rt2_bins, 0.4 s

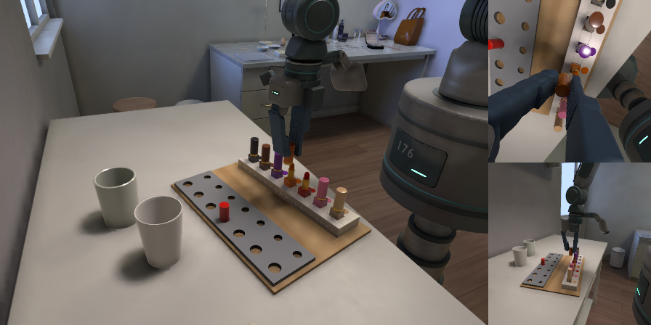R 469 -26 123, 1 1 -100, -96 -29 -1, 18. Base. Camera 765 482 419, -31 -81 -50, -94 34 3

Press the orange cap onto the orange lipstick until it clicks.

0 118 121 125 128 128 128 255 128 128 128
